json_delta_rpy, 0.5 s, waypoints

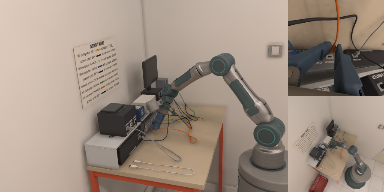R 677 -18 875, 31 34 -89, -10 94 33, 15. Base. Camera -30 1352 1594, 46 -83 -31, -88 -46 -8

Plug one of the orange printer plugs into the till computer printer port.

{"arm": {"position": {"x": 0.4, "y": -0.8, "z": -0.9}, "rotation": {"roll": 0.2, "pitch": 0.1, "yaw": 0.6}, "grip": 0.09}, "base": {"forward": 0.0, "left": 0.6, "turn_left": 0.0}}
